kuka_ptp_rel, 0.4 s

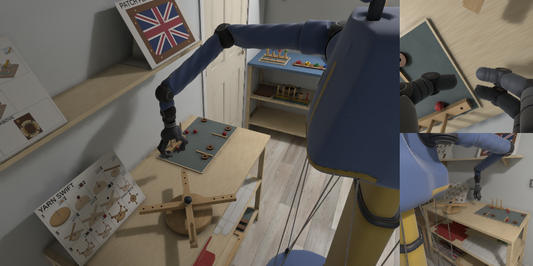R joints 84 26 -111 86 -67 -3 106, 797 -130 121, -2 -1 -100, 71 70 -2, 26, tips 0 -25 159, 15 23 160, -15 24 160. Torso joints 943. Base. Camera 282 994 1112, 25 -78 -58, -96 -28 -4

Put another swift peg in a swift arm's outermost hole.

PTP_REL {A1 -2.37, A2 2.90, A3 -0.47, A4 -8.91, A5 2.79, A6 2.22, A7 2.50}
GRIP(25.9)
